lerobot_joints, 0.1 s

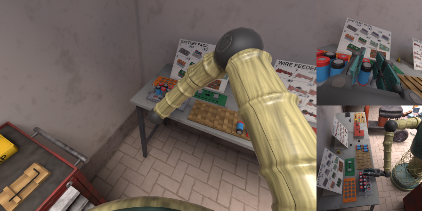R joints 109 -11 32 95 37 98 151, 858 50 107, 92 -39 6, -39 -92 -3, 31. Torso joints 634. Base. Camera 132 18 667, 71 15 -69, 21 -98 0
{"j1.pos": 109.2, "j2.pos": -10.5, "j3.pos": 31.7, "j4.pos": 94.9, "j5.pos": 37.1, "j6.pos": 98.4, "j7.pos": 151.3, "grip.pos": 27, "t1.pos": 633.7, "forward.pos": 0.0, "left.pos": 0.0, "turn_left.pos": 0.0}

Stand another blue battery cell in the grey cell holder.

{"j1.pos": 110.0, "j2.pos": -8.6, "j3.pos": 33.4, "j4.pos": 95.3, "j5.pos": 38.3, "j6.pos": 94.3, "j7.pos": 149.5, "grip.pos": 18, "t1.pos": 633.7, "forward.pos": -0.1, "left.pos": 0.0, "turn_left.pos": 0.0}
